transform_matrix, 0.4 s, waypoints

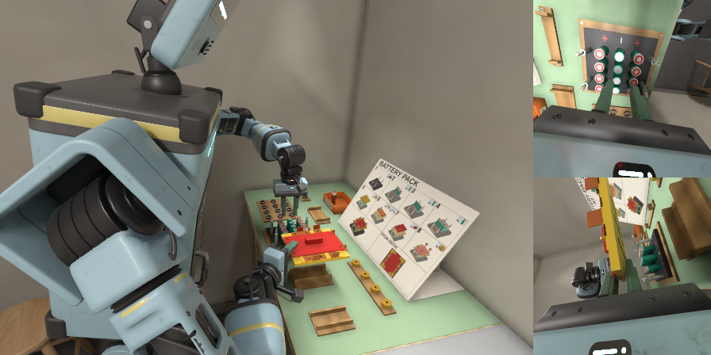R 309 85 129, 60 80 -1, -1 -1 -100, 13. L 332 299 119, 0 0 -100, -100 -4 0, 30. Base. Camera 183 -563 633, 7 91 -40, 100 -8 0
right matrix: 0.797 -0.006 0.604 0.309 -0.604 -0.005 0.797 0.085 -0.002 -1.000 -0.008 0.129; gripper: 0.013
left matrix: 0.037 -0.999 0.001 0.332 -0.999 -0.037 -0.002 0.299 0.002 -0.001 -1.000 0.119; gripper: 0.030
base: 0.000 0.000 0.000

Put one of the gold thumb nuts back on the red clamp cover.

right matrix: 0.797 0.000 0.604 0.309 -0.604 -0.005 0.797 0.093 0.003 -1.000 -0.004 0.129; gripper: 0.000
left matrix: -0.252 -0.968 -0.003 0.415 -0.968 0.252 -0.003 0.296 0.004 0.002 -1.000 0.122
